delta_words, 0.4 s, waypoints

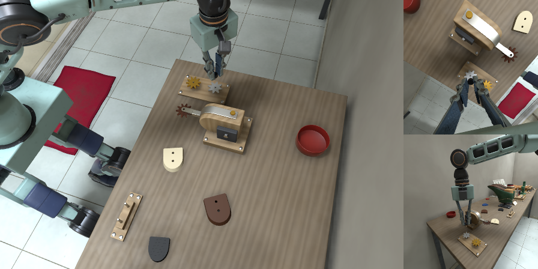R -2 633 535, -1 100 1, -86 0 -51, 15. Base. Camera 746, -5 88 47, 100 6 0

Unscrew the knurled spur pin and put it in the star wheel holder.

R right 17 down 29 away 17 cw 27 close 14 B500500500
